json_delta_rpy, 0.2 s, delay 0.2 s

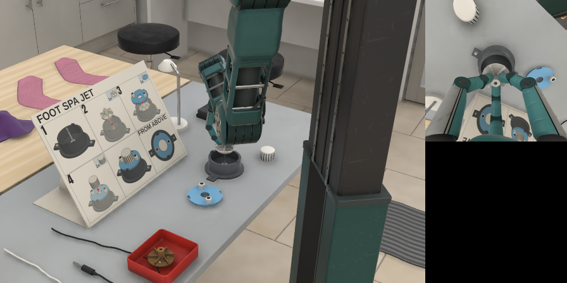R 55 -417 95, 0 0 -100, 63 78 0, 11, tips 0 -14 152, 12 7 152, -12 7 153. Base. Camera 307 983 899, -13 -86 -50, -99 14 2

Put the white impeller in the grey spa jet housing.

{"arm": {"position": {"x": -2.3, "y": 0.7, "z": -4.1}, "grip": 0.00}}
